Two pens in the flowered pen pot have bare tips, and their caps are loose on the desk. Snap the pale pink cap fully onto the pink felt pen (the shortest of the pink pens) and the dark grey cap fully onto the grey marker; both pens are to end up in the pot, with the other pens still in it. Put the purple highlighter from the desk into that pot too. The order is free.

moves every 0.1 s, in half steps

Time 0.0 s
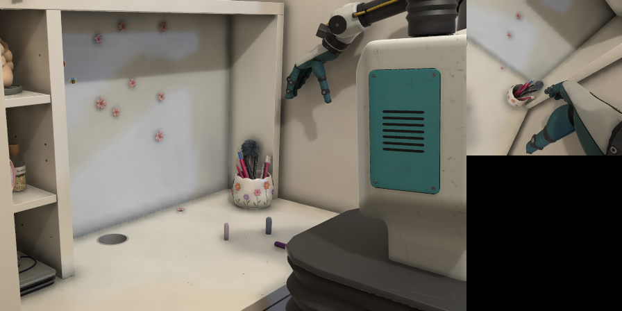C514 R547550619500600500423500564096t515488623i521606624m504606625r487607622l472604602e619481546

R501496496
R493502484503498500500
R481510463504494498500
R467520437507490498500
R455526417511486496500
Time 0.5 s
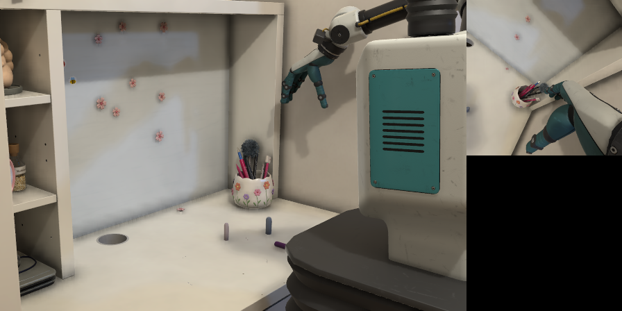C514 R543553612501600504421499561096t515488623i521606624m504606625r487607622l472604602e622483546

R452526414513484498500
R459522425510486498500
R473512451506492500500
R487506476
hold
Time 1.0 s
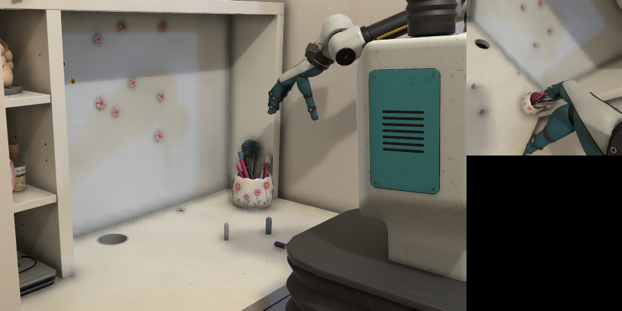C514 R536558599502600510416497554096t515488623i521606624m504606625r487607622l472604602e626487547

hold
hold
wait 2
R501494496
R500492494
hold
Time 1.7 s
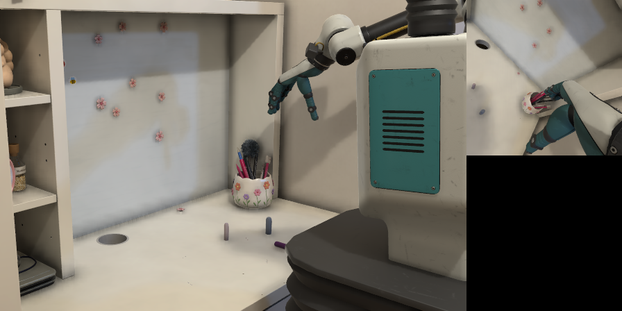C514 R536558599502600509416497554096t515488623i521606624m504606625r487607622l472604602e626487547

hold
hold
Rt508504501i500498500m500495500r500496500l500497502
Rt506509501m500487501r500489502l499489505
Rt504521503i501487503m499487501r498487503l497489506
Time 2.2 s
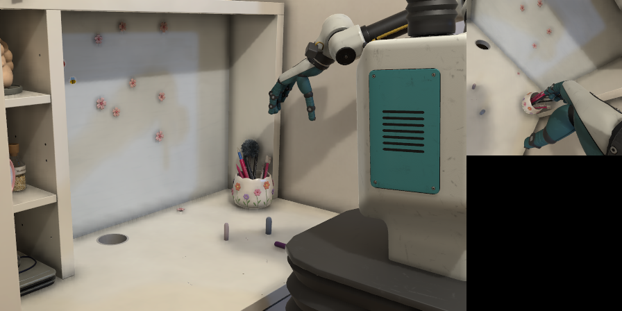C514 R536557599502600509416497554091t521495624i521603625m504598626r487600623l471597606e626487547

Rt500525502i501487503m498492502r495486502l497488505
Rt500525500i501487502m499487499r497486501l498488504
Rt501519499i500487501m500487499r499486500l498488503
Ri499487501m501487499r501487499l499488502
Ri499487500m501487497r501487499l499488502
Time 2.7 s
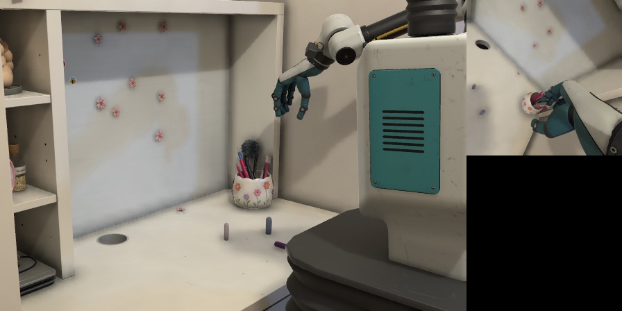C514 R536557599502600509416497554040t521525625i521581628m503580626r484578624l467579611e626487547

Ri499489499m501488497r502487498l500488501
Ri500493499m500488496r502488497l502488500
Ri500494499m500490498r502488497l503489500
Ri500495499m500491498r501488496l504490499
Rm501491498r501488495l505490498
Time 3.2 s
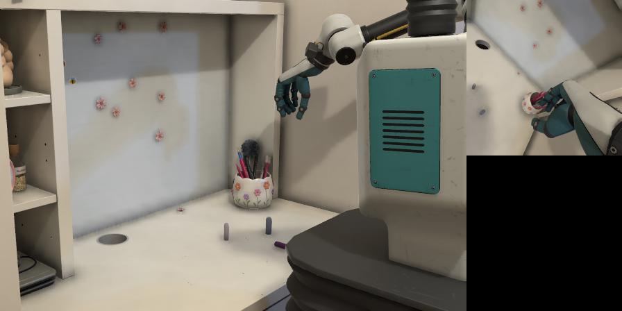C514 R536557599502600509416497554024t522526625i521569626m504562621r487558619l471561612e626487547

Ri500498499m501491498r502489495
R503498497502498501500m501491497r502489494l503494498
R504502498503496500500m500491497r502490494l502495498
R505506497501496498500m500491497r501490493
R508512497503494497500m500492496r501493494l501497498
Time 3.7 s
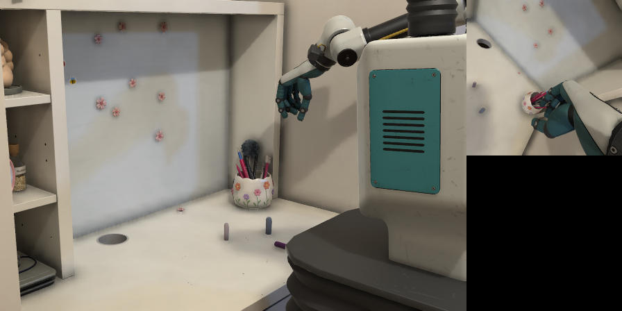C514 R537559599502599510415497552017t522526625i521568626m505548617r490541609l475552608e627489548

R510516495503492497500m500494497l501497498
R511520496504490498500
R513524498505488497500r500499499l501497498
R512528495505486497500l502498498
R514532493507486495500l502498498
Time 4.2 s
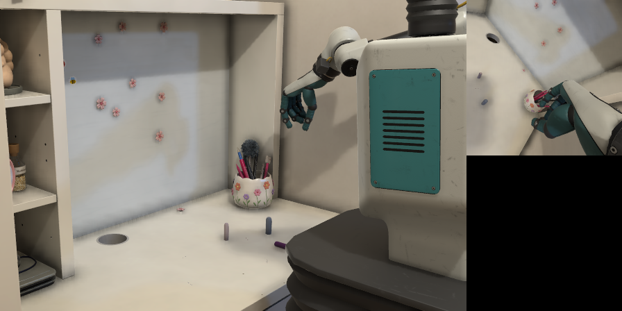C514 R540565599504599514410497544014t522526625i521568626m505543614r490538606l476547605e632499550

R512536492508484497500l502498498
R511538491510482498500l501498498
R508540488511482496500l501498498
R505540488511482496500l501498498
R502542486511480496500l501498498
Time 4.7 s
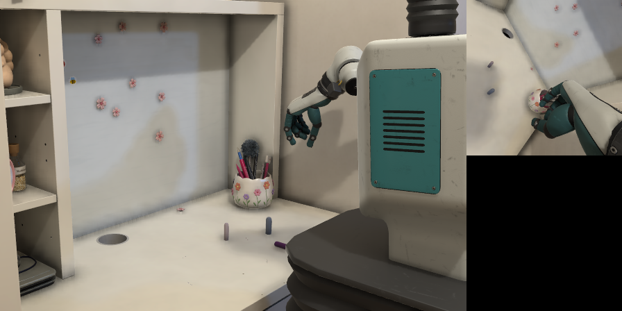C514 R542575598504597523404496529014t522526625i521568626m505543614r490538606l477544602e638520551

R499542483513480498500l501498497
R496542480513480498500e505608488
R491540479513480498500l501499497e500602484
R490538478515480497500l501499498e493600484
R484538476515482497500e486608473
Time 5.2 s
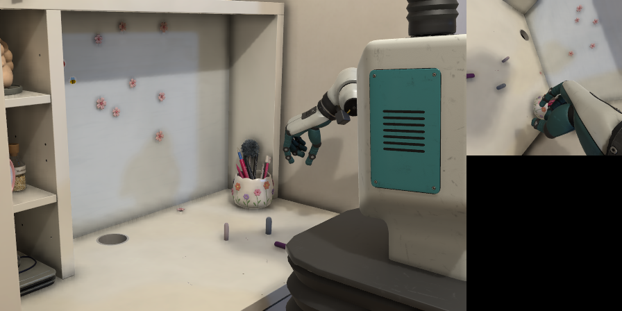C514 R541586594501594535401496512014t522526625i521568626m505543614r490538606l479542598e639547548

R482536474514482499500e481606473
R478532473514484499500
R478526473516484500500
R478526471514486499500
R478522471514486499500
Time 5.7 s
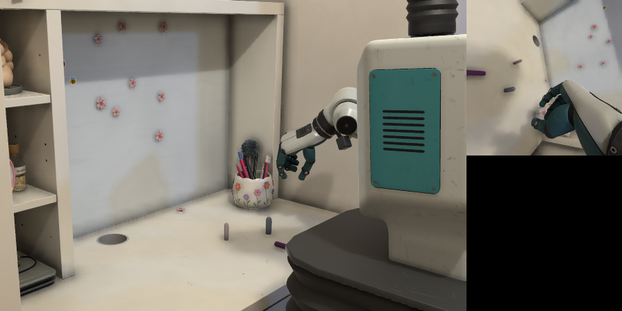C514 R536594588496589545400496498014t522526625i521568626m505543614r490538606l479542598e633572539

R475518471513488498500
R475514471513488498500
R477512472511490499500
R478510473510490501500
R478506473508492499500
